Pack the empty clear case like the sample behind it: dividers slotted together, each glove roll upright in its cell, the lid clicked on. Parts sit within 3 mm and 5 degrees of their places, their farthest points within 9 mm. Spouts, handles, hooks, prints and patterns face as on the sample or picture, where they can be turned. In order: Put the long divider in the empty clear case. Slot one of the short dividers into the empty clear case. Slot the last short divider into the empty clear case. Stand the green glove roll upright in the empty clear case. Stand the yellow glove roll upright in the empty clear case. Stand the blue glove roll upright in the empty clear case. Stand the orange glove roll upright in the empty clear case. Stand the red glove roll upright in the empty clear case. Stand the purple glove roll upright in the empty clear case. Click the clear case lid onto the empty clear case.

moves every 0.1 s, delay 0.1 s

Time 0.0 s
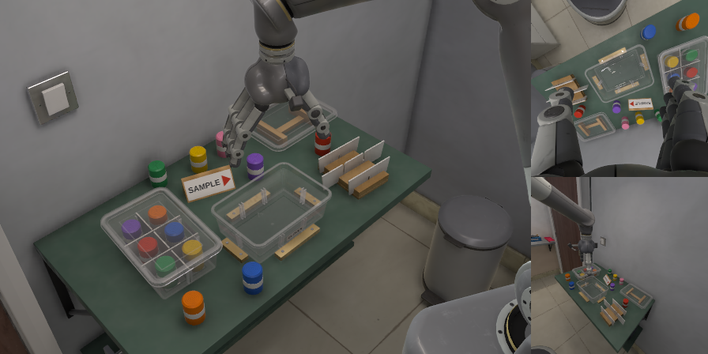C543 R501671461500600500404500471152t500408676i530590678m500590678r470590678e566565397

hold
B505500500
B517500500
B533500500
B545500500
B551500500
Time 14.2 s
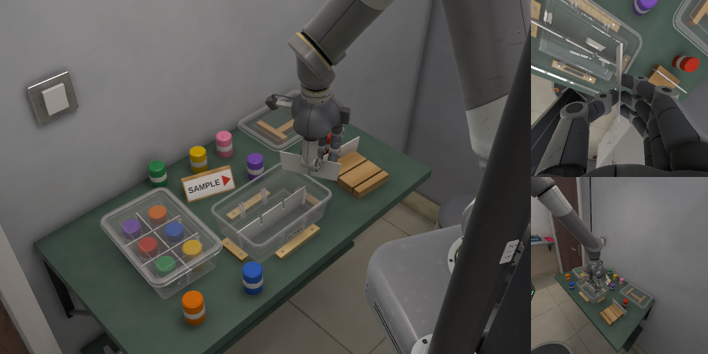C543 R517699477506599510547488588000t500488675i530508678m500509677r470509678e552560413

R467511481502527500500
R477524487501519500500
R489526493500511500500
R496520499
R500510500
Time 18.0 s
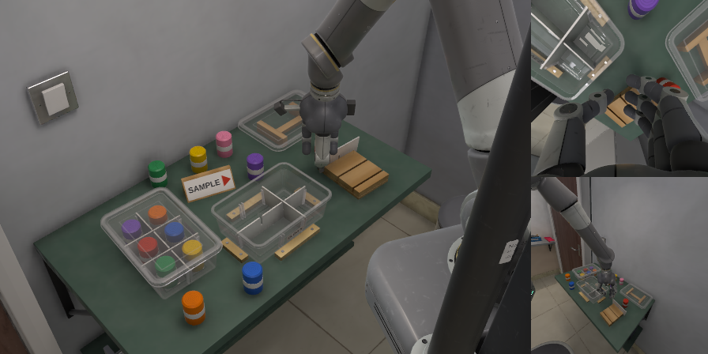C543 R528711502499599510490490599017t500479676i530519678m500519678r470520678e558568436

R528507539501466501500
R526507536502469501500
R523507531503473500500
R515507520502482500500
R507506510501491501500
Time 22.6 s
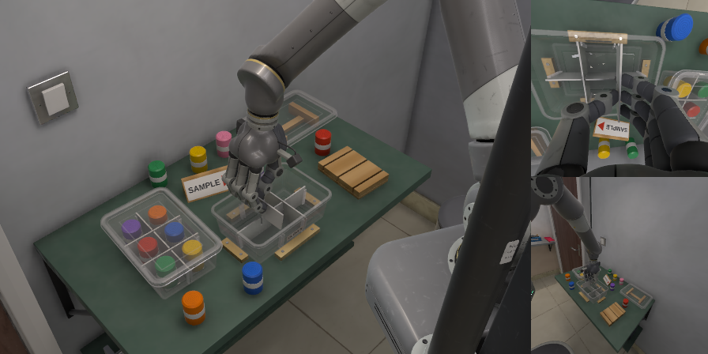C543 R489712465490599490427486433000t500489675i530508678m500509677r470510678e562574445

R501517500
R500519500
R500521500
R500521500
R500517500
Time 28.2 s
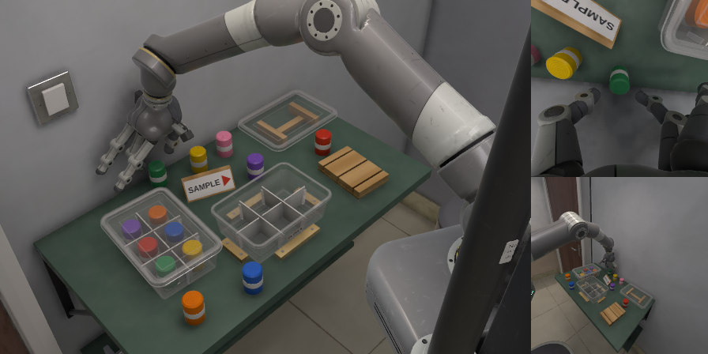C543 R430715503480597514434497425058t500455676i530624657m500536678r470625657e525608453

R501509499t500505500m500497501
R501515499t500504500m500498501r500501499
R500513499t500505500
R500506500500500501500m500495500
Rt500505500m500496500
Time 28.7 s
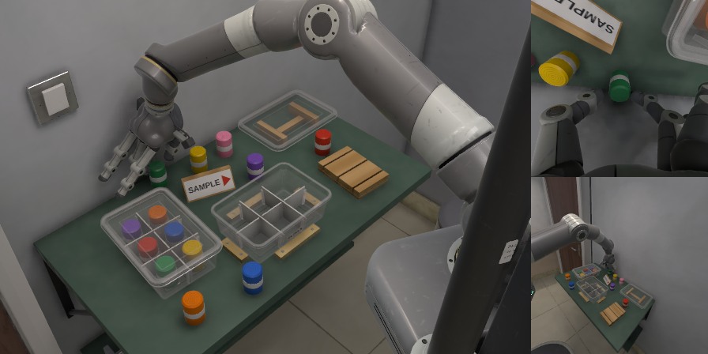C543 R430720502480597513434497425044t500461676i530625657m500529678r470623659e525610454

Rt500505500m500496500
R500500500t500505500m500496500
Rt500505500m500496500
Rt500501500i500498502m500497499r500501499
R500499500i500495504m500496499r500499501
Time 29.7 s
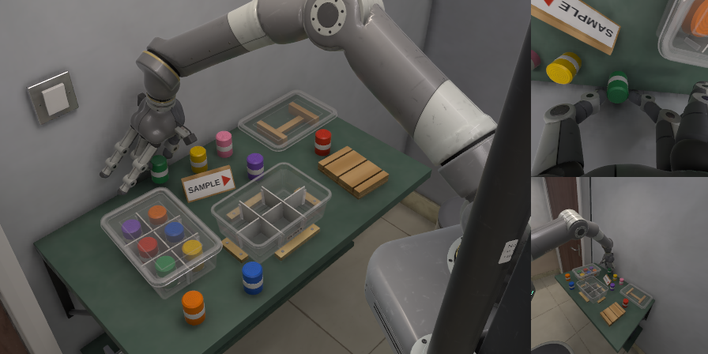C543 R433711500479597513435497424036t500465676i530617664m500525678r470620662e530600452

R532475474499489499500
R538482471499486499500
R540487470499484499500
R540489469499484499500
R540489469499484499500
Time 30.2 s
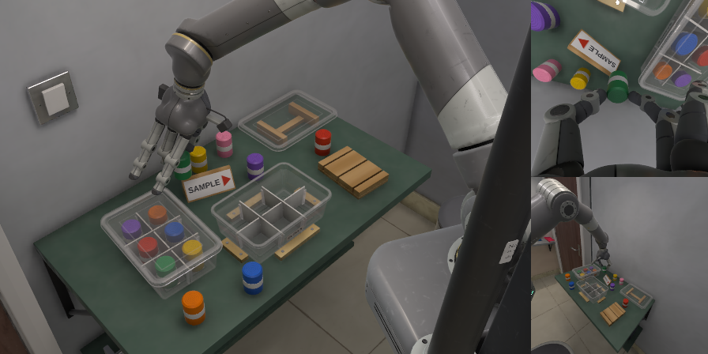C543 R453700485477597508456497410036t500465676i530617663m500525678r470614666e550581447

R540489469499484499500
R540490469499484500500
R539493470499484500500
R536500472499485500500
R527515479499489500500
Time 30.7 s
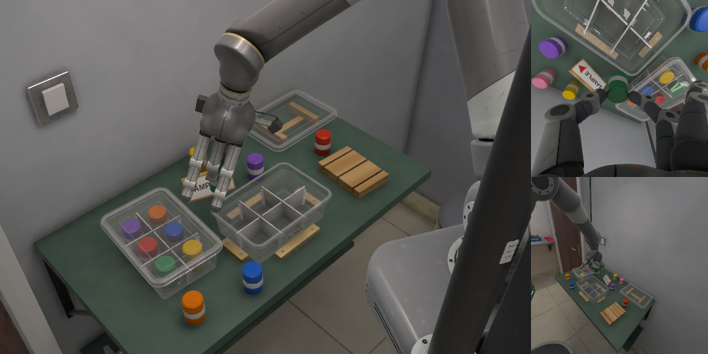C543 R474695468476597502485498401036t500465676i530617663m500525678r470613666e568569440

R517530486499493500500
R508541494
R502542499499499500500
R500531500
R500518500
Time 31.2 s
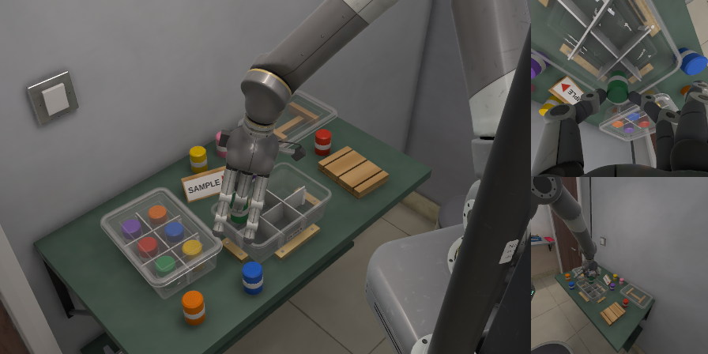C543 R481713462475597498494496400036t500465676i530617663m500525678r470613666e564576448

R501507499
hold
hold
hold
R499505499m500499500r500504497
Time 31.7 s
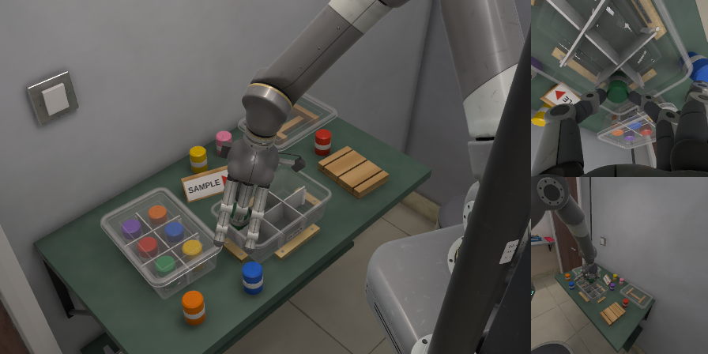C543 R481716462475597498494497400036t500465676i530617663m500525678r470613666e563576448

R499509498501500499500t500501500i500501500r500501499
R499506498t500499500m500501500r500501500
R500501499t500497500m500502500
Rt500496500m500504500
R501498501t500495500m500506500r500499501
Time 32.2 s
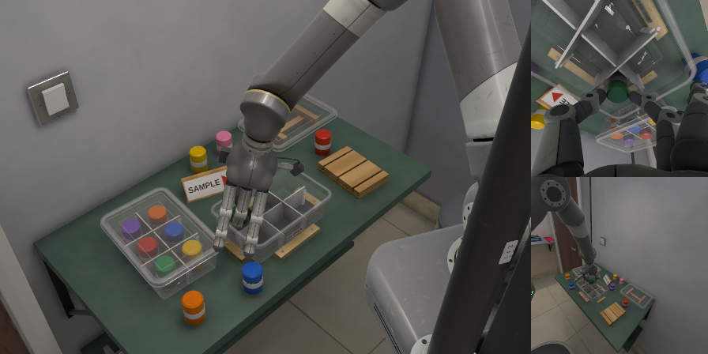C543 R481718462476597499494497400039t500464676i530618663m500527678r470614666e561577448

R500492500t500492500i500504497m500510500r500505496
R499485501t500492500i500505496r500508494
R496478507500504500500t500498500i500505496
R492475516500508499500i500503497r500505496
R486484528500514499500t500502500r500505496
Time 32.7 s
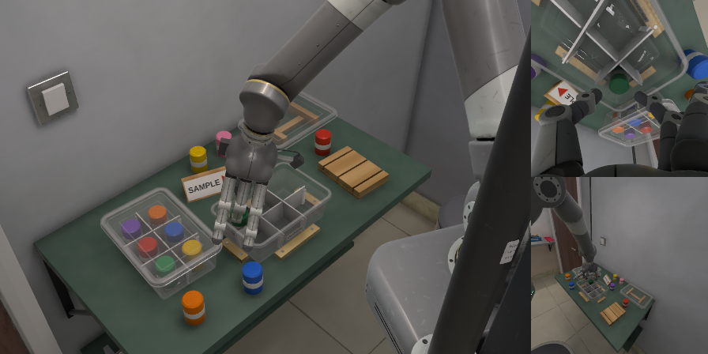C543 R480711464476597500490498401056t500458676i530623659m500537678r470619662e564574445

R480496538500519499500t500502500i500502498r500505496
R477504543500521499500t500502500i500504496r500504496
R476505545500522500500
R477505545501522501500
R478505545501522501500
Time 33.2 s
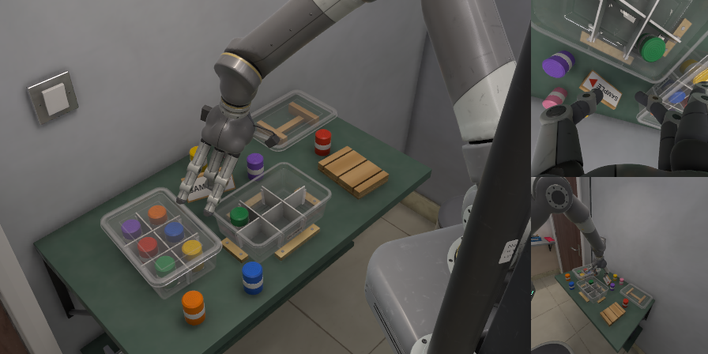C543 R468710486479597508454497411054t500460676i530622660m500537678r470624657e552582450

R477506544501522501500
R477506544502522501500
R479505541502520502500
R482505536502518502500
R488506525502512502500
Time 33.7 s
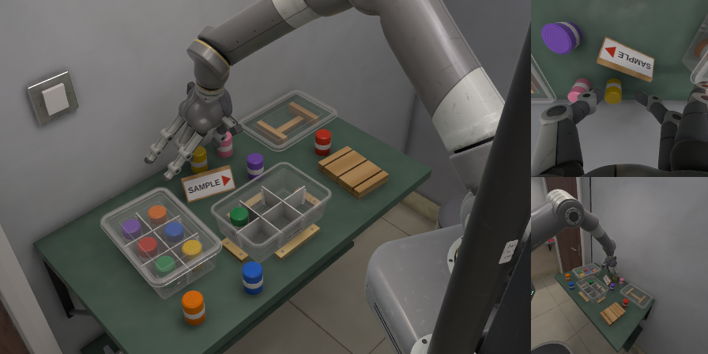C543 R456713510482597516422496437054t500460676i530622660m500537678r470624657e538595454

R493506513502506501500
R498504505
hold
R500500500
hold
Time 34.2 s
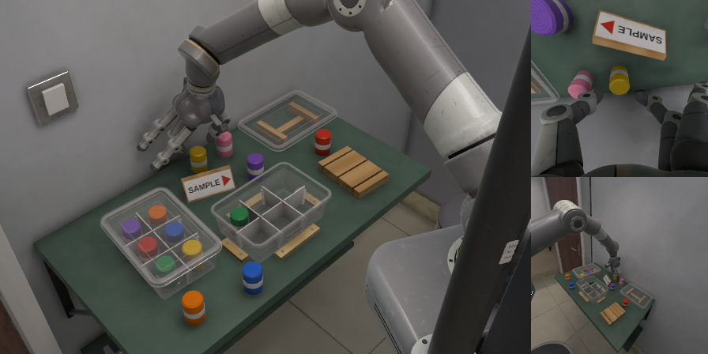C543 R453715516483597520417497444054t500460676i530622660m500537678r470624657e536598454

R500501500t500504500i500503497m500495500
R501508499500501500500t500505500
R501515499t500505500m500494500
R500513500t500505500m500495500
R500506500t500505500m500495500
R500502500t500505500m500495500
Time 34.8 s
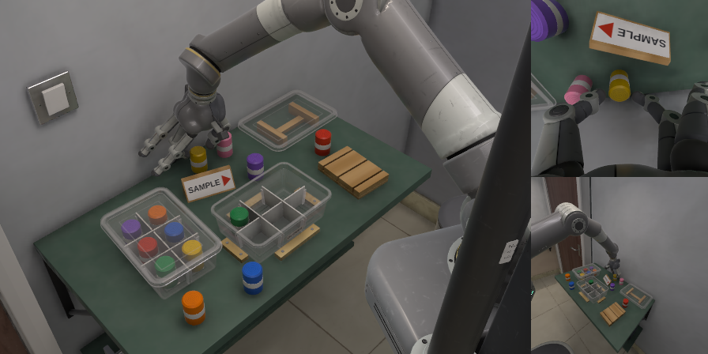C543 R453720516483597520417497445042t500465676i530621660m500531678r470624657e534600455

Rt500505500m500495500
Rt500502500m500499500
Rt500502499i500502498m500496499r500498502
Ri500500499r500495505
R500499500t500503499i500499500m500495498r500494505
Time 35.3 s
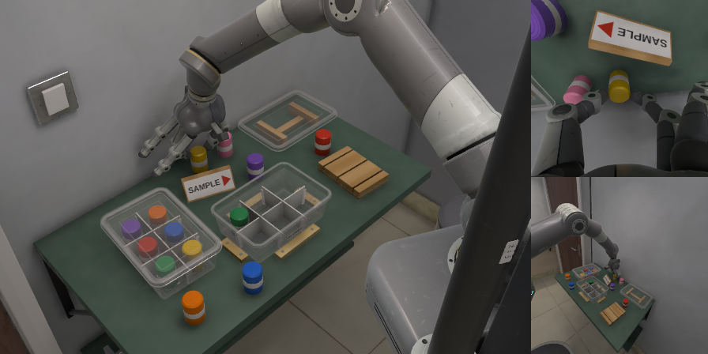C543 R453720516483597520417497445036t500468676i530620661m500528678r470624658e534600455

R500493500m500495499r500494505
R501484499i500502498r500497502
R503471495499503501500m500496499r500496503
R507462489498507501500
R514468477495515502500
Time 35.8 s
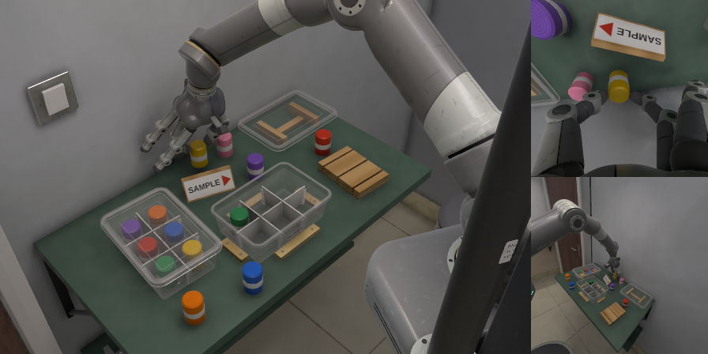C543 R454711514483597520415495448036t500468676i530614666m500528678r470616664e538592452

R519479467493523503500
R520487466490532503500
R518492470488539503500
R516495474488542503500
R514496477488542502500
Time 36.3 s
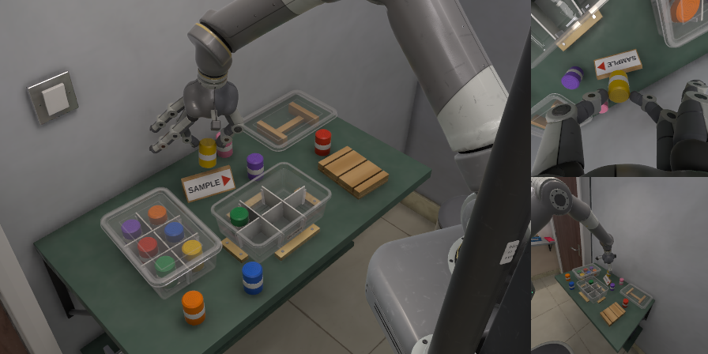C543 R464701498486598513401485504036t500468676i530614666m500528678r470615665e542579440

R513495478489541501500
R513495479489542501500
R512496479490543500500
R513495479490542499500
R512496479490542498500
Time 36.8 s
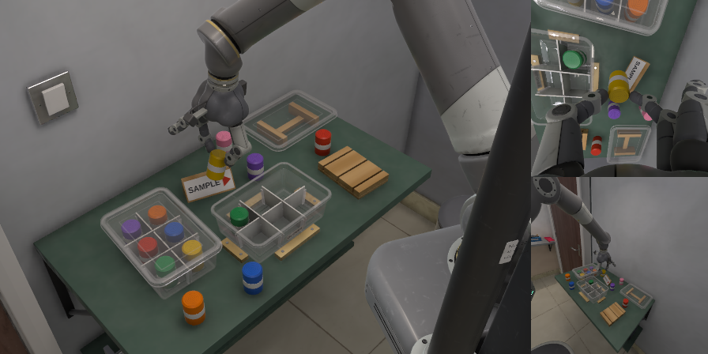C543 R471699485490599503437492577036t500468676i530614666m500528678r470615665e542573432

R513496479491542497500
R512496479491542496500
R513495478491542495500
R513495479492542495500
R513495479493542494500
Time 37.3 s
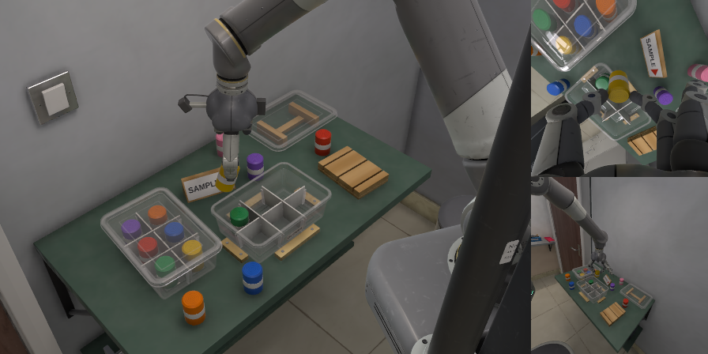C543 R479696473494600492515509599036t500468676i530614666m500528678r470615665e542569424

R513496479493542493500
R512496479493542492500
R512496479493542491500
R512496479493541490500
R513500479494541489500
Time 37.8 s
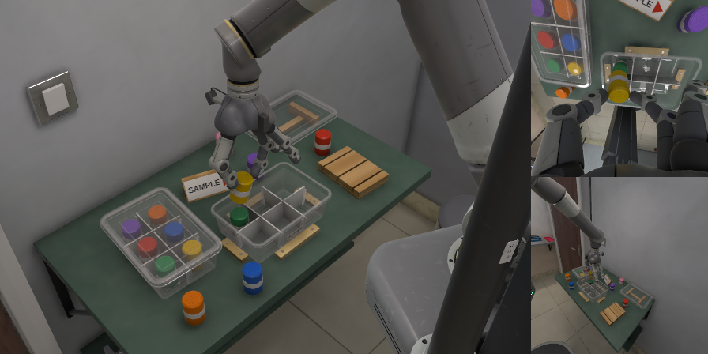C543 R486694461498598482583511554036t500468676i530614666m500528678r470615665e541566416

R512506480495540489500
R510517483496533490500
R508528488497524492500
R504538494498513496500
R501541498
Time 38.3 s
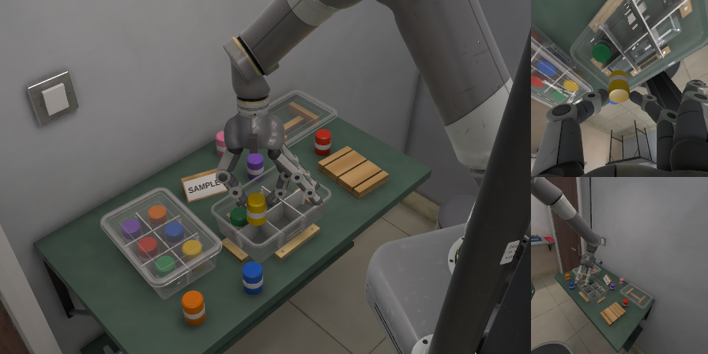C543 R491703452502597474600497495036t500468676i530614666m500528678r470615665e535569416

R501533500500500500500
R500521500
R500509500
hold
hold
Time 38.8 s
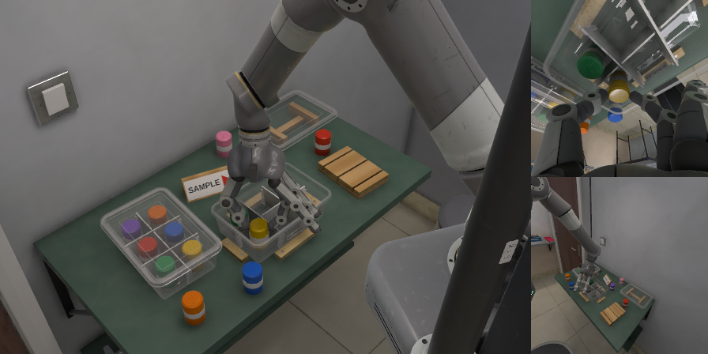C543 R491716451502596474600496494036t500468676i530614666m500528678r470615665e530574419

hold
R500500500
R500503500t500501500i500503498m500498500
R501507500t500501500i500501500m500499500
R501508500t500498500m500502500
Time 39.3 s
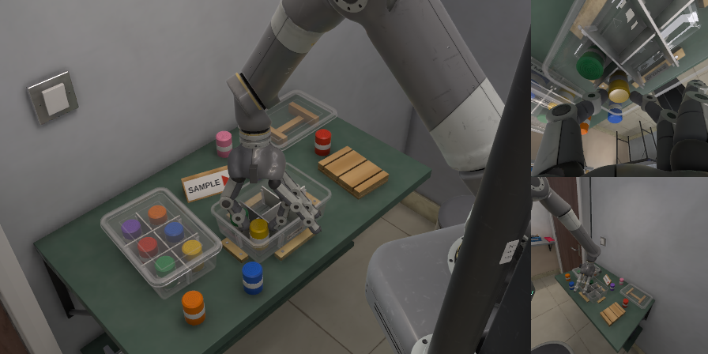C543 R491718451502597474600497494037t500468676i530615665m500528679r470615665e529575420

Rt500497500m500503500
Rt500495500i500503497m500504500
R501499499t500492500i500503498m500510500r500503498
R501495500t500491500i500506495m500511500r500506495
R500489500t500491500i500506495m500511500r500507494
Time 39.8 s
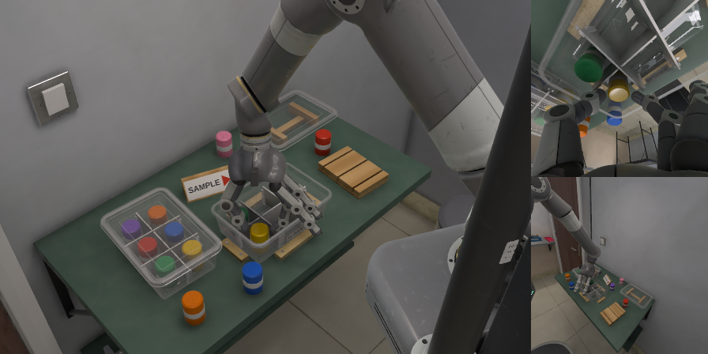C543 R492718451502597474600497494049t500462676i530619662m500534678r470617663e529575420

R499482495501499500500t500495500i500505496m500508500r500506495
R498476488503498500500t500499500i500505496m500502500r500505496
R497482476505496500500t500501500i500505496m500499500
R495495462508492501500i500503497m500497500
R493506455510490500500t500502500m500497500
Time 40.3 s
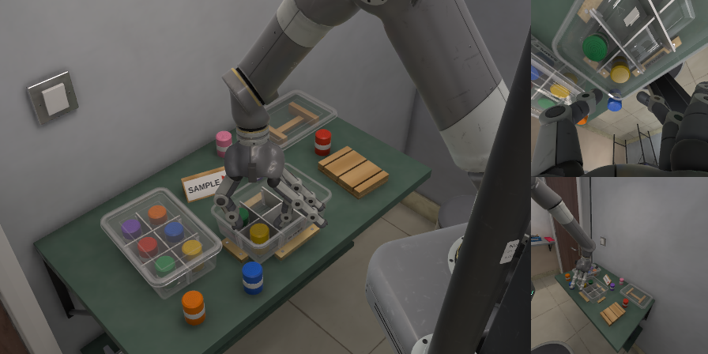C543 R490710441502598482600498501058t500459676i530623658m500540678r470625657e535567409

R493509455510491500500
R495510465508493500500
R497509480505496500500
R498507491502498500500
hold
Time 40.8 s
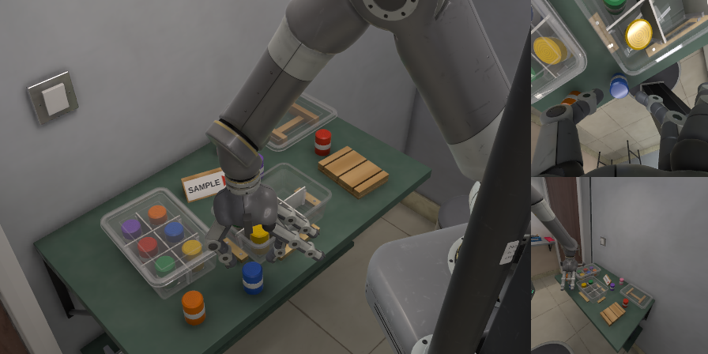C543 R487715426504600495599497512055t500460676i530625657m500538678r470624657e533565397

hold
R501500500500500500500
hold
hold
R501508500t500505500m500495500
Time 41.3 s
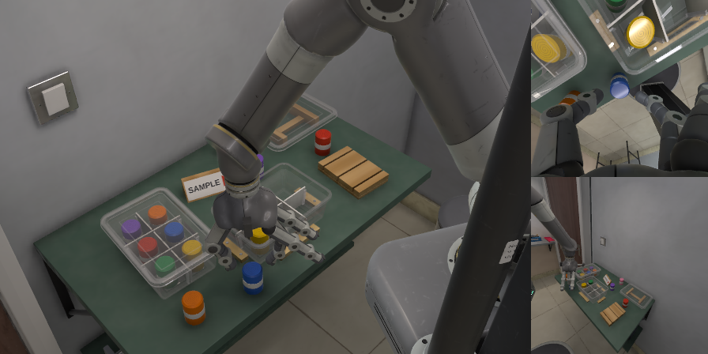C543 R488715425504600495599497512055t500460676i530625657m500538678r470624657e533566397

R502516499
R501514499t500505500m500495500e492506507
R500507500t500505500m500495500
Rt500505500m500495500
Rt500505500m500495500
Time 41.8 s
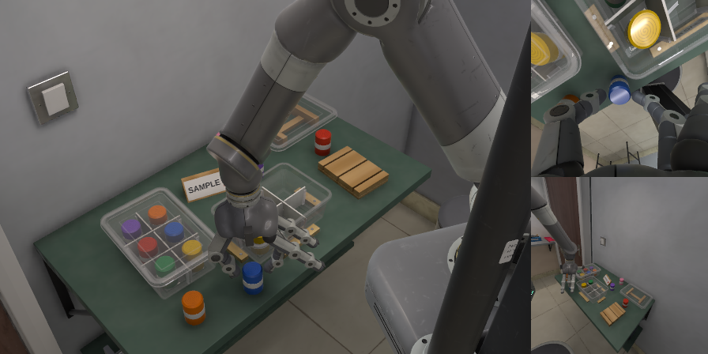C543 R488720425504600495599497512041t500467676i530625657m500531678r470624657e530568399

Rt500505500m500495500
Rt500505500m500494500
Rt500502500i500498502m500496499r500499501
R500499500t500501499i500495505r500497502
R500494500i500493506r500496503
R501485500i500495504r500496503
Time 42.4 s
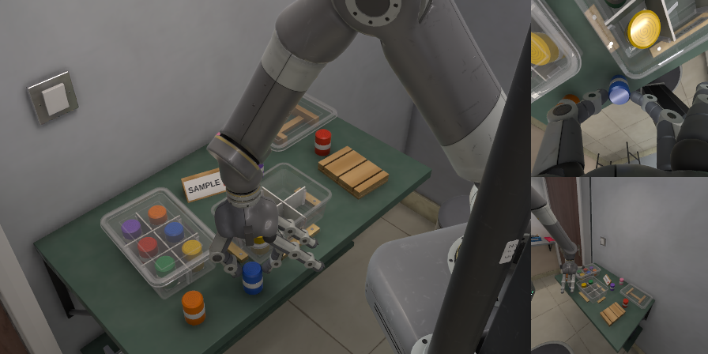C543 R488719425504600495599497512036t500469676i530621660m500528678r470621660e531567399

R501471500r500494505
R500460500i500497502
R502455505
R505457512500501499500
R511468526500503499500i500498501r500499501
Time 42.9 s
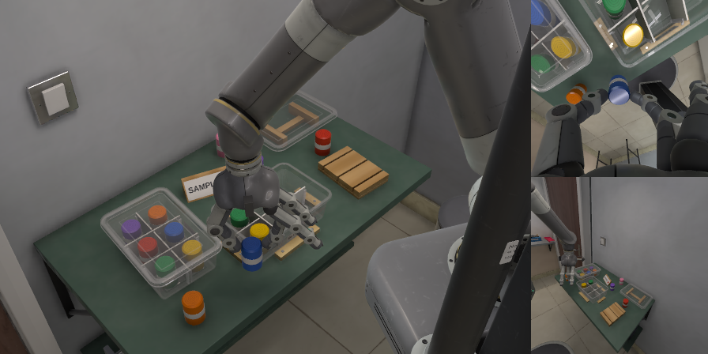C543 R489698428504600495599497511036t500468676i530616664m500528678r470616664e546559395

R515481538500504500500
R518491545499505500500
R519497547500505499500
R519501547500504499500r500501499
R518506544500504500500
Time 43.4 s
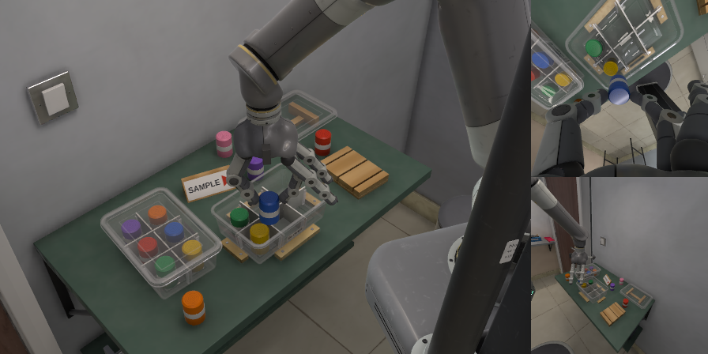C543 R499693451504600494600497503036t500468676i530614665m500528678r470615665e548559402

R514519534501504500500
R509533522r500499500
R504541510
R501542502
R500532499
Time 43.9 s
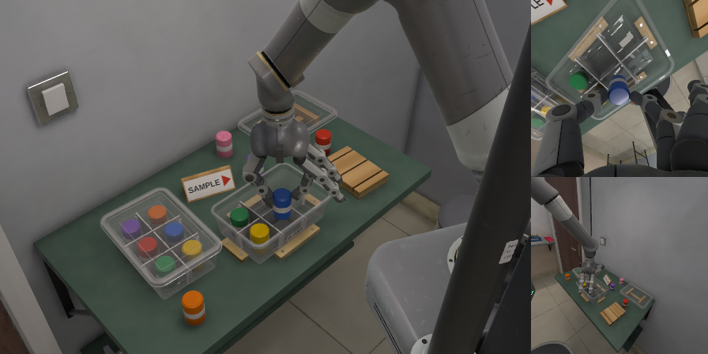C543 R503711463504600494600496500036t500468676i530614665m500528678r470614665e537567413

R500519499
R500508499
hold
R500500500
hold
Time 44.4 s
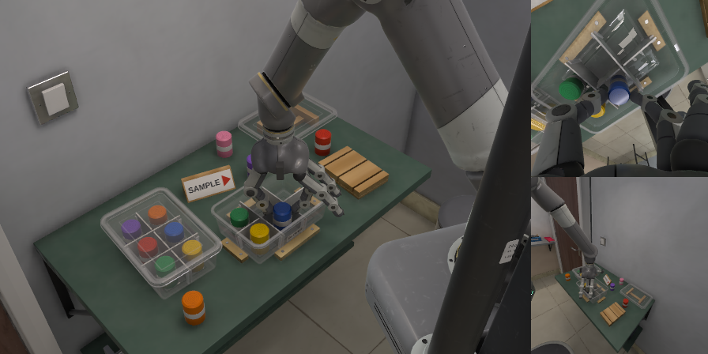C543 R503716462504600495600496500036t500468676i530614665m500528678r470614665e534569415

R500501500m500498499
R501504499t500501500m500499500
R501508499t500499500m500501500
Rt500497500m500502500
R500502500t500496500m500503500
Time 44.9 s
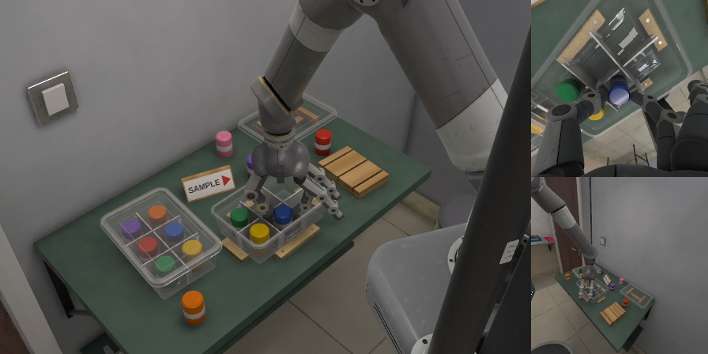C543 R503718462504600495600496500039t500467676i530614665m500529678r470614665e533570416

R500499500t500495500m500504500
R500497500t500491500i500505497m500508500r500505497
R500492500t500491500i500507495r500507495
R500486498t500496500i500507494r500507494
R495478493i500505496r500505496
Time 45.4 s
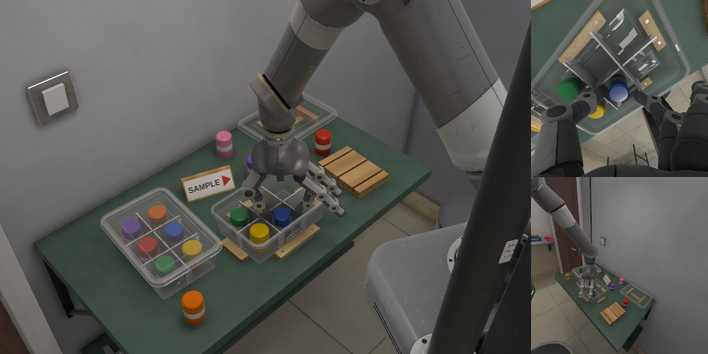C543 R503715462503600495600497500055t500459676i530620661m500537678r470620661e535568414

R489474487499498500500t500501500i500504497r500504497
R481482476499495500500
R473493466500493500500t500501500
R468499461500492500500
R468501461499492500500
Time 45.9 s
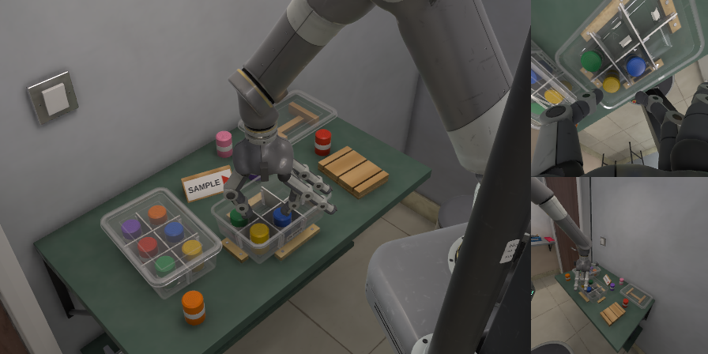C543 R491707447504600495599497509055t500460676i530624657m500538678r470624657e537565404

R469502461499492500500
R469503461499492500500
R468503460499492500500
R468502461500492501500
R469502461500492501500
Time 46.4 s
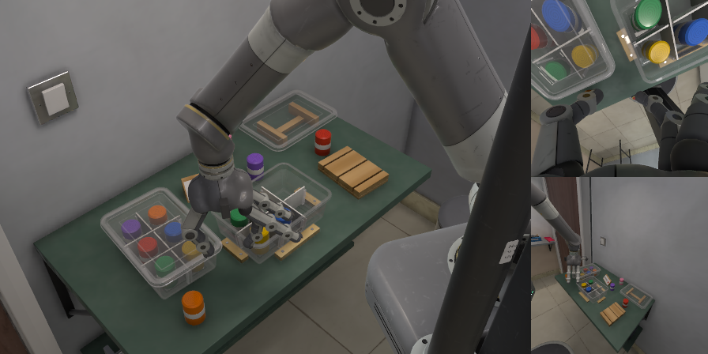C543 R474708425505600495597497525055t500460676i530624657m500538678r470624657e530567396

R470503461499493500500r500500499
R472505466499494500500
R477509473499494501500r500501499
R487512484
R496513493i500500499r500503497
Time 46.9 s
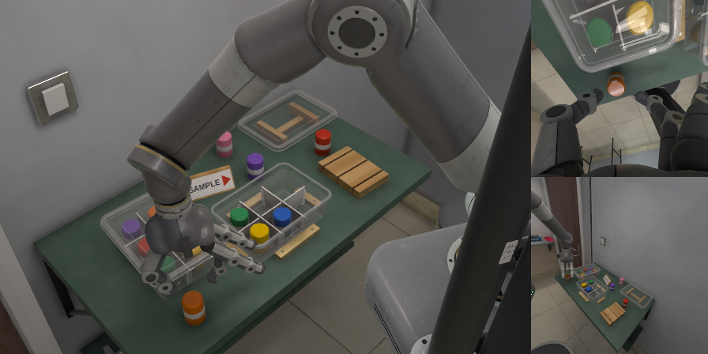C543 R460713409505600495594497535055t500460676i530624657m500538678r470621660e522573390

R499508498500499501500r500504496
Ri500501499
Ri500503497r500503497
Ri500503497
Ri500505496
